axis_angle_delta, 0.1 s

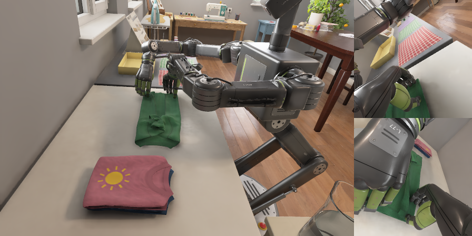R 493 -245 21, 1 0 -100, 33 95 0, 34, tips 15 22 124, 21 71 125, 4 72 125, -13 72 121, -28 74 109. L 365 -221 23, 0 -1 -100, 4 100 -1, 34, tips 15 -22 124, 21 -71 125, 4 -71 125, -13 -72 122, -27 -74 109. Base. Camera 607 760 495, -23 -82 -52, -97 22 7

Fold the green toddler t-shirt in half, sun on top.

right position: 0.0 0.0 0.0; rotation: 0.32 -0.85 -0.41 0.1; gripper: 3.4; thumb: 0.0 0.0 0.0; index: 0.0 -0.1 0.1; middle: 0.0 0.0 0.1; little: 0.0 0.0 0.0
left position: -0.1 0.0 -0.1; gripper: 3.5; thumb: 0.0 0.0 0.0; index: 0.0 0.0 0.0; ring: 0.0 0.0 0.0; little: 0.0 0.0 0.0
base: 0.0 0.0 0.0
